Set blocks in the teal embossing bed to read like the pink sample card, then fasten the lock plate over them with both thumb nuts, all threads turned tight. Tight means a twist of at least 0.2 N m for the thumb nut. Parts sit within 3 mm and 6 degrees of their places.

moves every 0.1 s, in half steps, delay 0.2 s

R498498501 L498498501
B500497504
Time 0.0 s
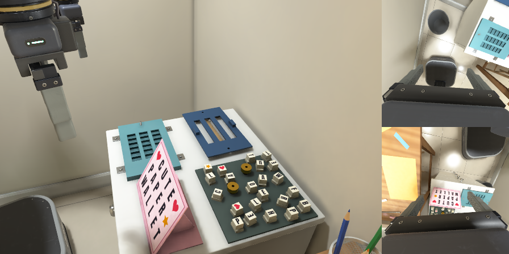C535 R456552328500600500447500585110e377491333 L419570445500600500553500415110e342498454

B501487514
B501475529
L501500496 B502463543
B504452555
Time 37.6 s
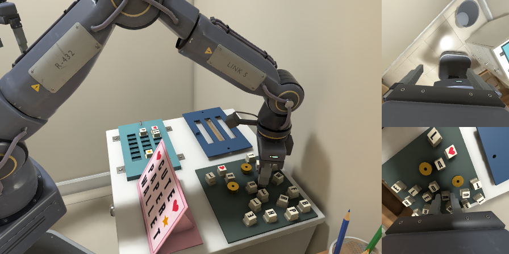C535 R545621365500600500513499599023e479519361 L369570446500600500589500455110e309489400

hold
hold
hold
R498496500
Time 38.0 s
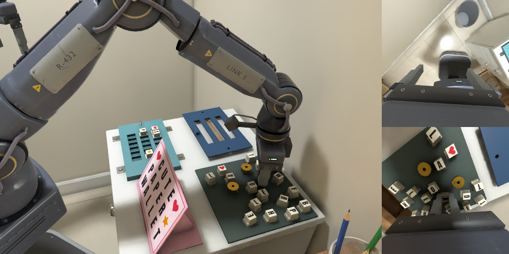C535 R545622365501600500512500599017e480520362 L369570446500600500589500455110e309489400

R498482500
R494464501500502500500e487484504
R473444513500510500500e466464508
R448438529500522500500
R420454544500532500500
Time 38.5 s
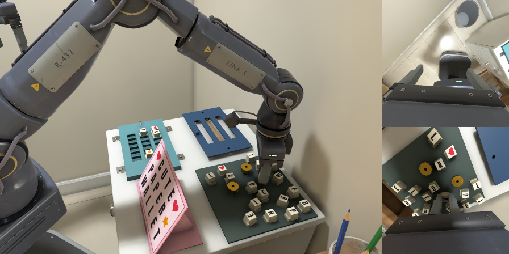C535 R545619365501600500513500599017e478518362 L369570446500600500589500455110e309489400

R400482554500540502500
R391496558500544502500
R391498558500546500500
R391498558500546500500
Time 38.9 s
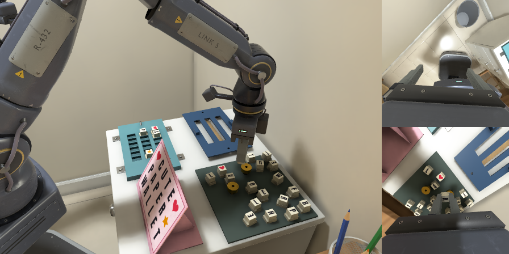C535 R529610374501600500534499594017e465507364 L369570446500600500589500455110e309489401

R391498558500546500500
R391498558500546500500e425480532
R391498558500546500500
R391498558500546500500
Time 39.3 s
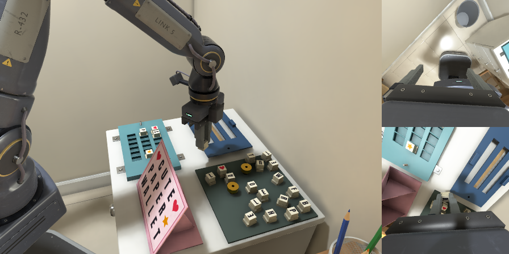C535 R507610386501600500563499577017e450500368 L369570446500600500589500455110e309489401

R393498559500546502500
R391500558500546502500
R400502554500542500500
R427516539500530500500
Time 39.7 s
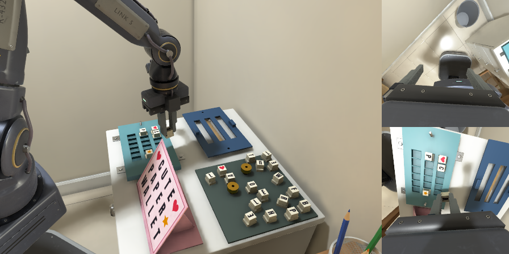C535 R483610399501600500586499551017e433497375 L369570446500600500589500455110e309489401

R457530520500518500500
R482528507
R496516501
hold
